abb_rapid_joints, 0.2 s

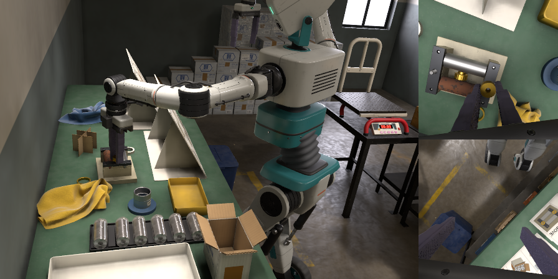R joints 143 26 -114 85 -44 98 -128, 420 -133 397, 0 0 -100, 0 100 0, 128. L joints 79 96 -85 90 -89 84 -100, 334 603 91, 0 0 -100, -100 8 0, 28. Torso joints 352. Base. Camera -694 1315 769, 59 -68 -43, -72 -68 9
T_ROB_R: MoveAbsJ [143.1,25.6,-113.9,85.2,-44.0,97.6,-127.5], vmax, fine, tool0;
T_ROB_R: g_MoveTo 128.0;
T_ROB_L: MoveAbsJ [78.9,95.6,-84.8,89.9,-89.2,84.3,-100.2], vmax, fine, tool0;
T_ROB_L: g_MoveTo 27.5;
Set_torso [351.8];
Set_base [0.0,0.0,0.0];

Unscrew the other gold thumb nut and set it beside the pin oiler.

T_ROB_R: MoveAbsJ [143.0,25.6,-113.9,85.1,-44.0,97.6,-127.6], vmax, fine, tool0;
T_ROB_L: MoveAbsJ [77.4,95.2,-83.2,89.6,-89.0,84.6,-70.6], vmax, fine, tool0;
T_ROB_L: g_MoveTo 0.1;
Set_base [-0.1,0.0,0.0];
